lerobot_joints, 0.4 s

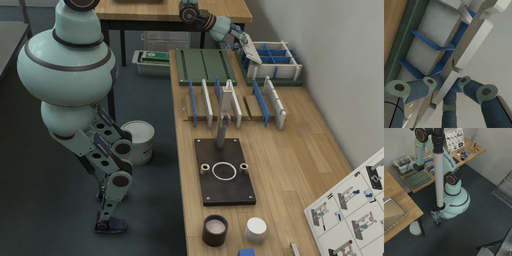R joints -14 38 128 17 -56 -4, 559 86 900, 88 -2 -47, 47 -2 88, 3, tips 0 -15 146, 5 5 146, -4 5 146. Torso joints 280. Base. Camera 156 -1203 1556, 14 76 -64, 99 -12 7
{"j1.pos": -13.7, "j2.pos": 38.4, "j3.pos": 127.5, "j4.pos": 17.1, "j5.pos": -55.8, "j6.pos": -3.6, "grip.pos": 2, "thumb_x.pos": 0.0, "thumb_y.pos": -14.7, "thumb_z.pos": 145.7, "index_x.pos": 5.3, "index_y.pos": 4.9, "index_z.pos": 145.9, "middle_x.pos": -4.4, "middle_y.pos": 5.0, "middle_z.pos": 146.2, "t1.pos": 279.9, "forward.pos": 0.0, "left.pos": 0.0, "turn_left.pos": 0.0}

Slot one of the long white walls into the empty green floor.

{"j1.pos": -13.0, "j2.pos": 27.1, "j3.pos": 134.3, "j4.pos": 15.5, "j5.pos": -37.7, "j6.pos": -2.4, "grip.pos": 21, "thumb_x.pos": 0.0, "thumb_y.pos": 11.5, "thumb_z.pos": 129.9, "index_x.pos": -24.6, "index_y.pos": -14.1, "index_z.pos": 118.0, "middle_x.pos": 25.4, "middle_y.pos": -15.1, "middle_z.pos": 117.3, "t1.pos": 280.0, "forward.pos": 0.0, "left.pos": -0.2, "turn_left.pos": 0.0}
